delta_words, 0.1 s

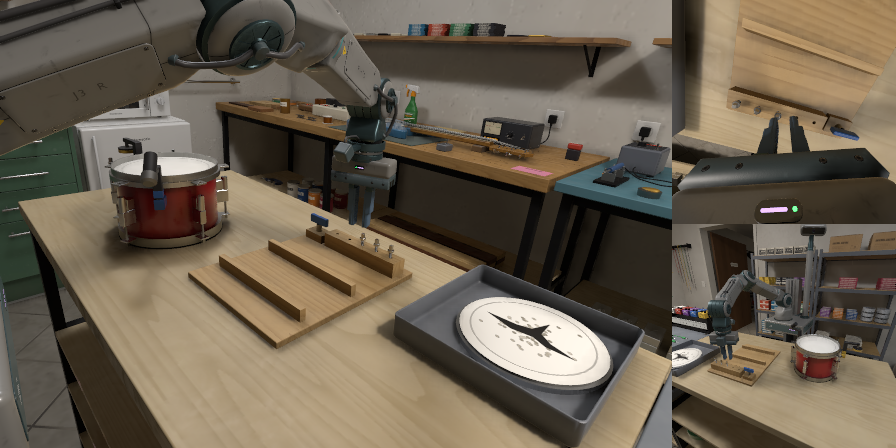R 61 286 743, 0 100 0, -92 0 40, 16. Base. Camera 381, 2 37 93, 100 -6 0

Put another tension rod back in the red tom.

R right 9 down 2 near 4 tipaway 0 B500500500
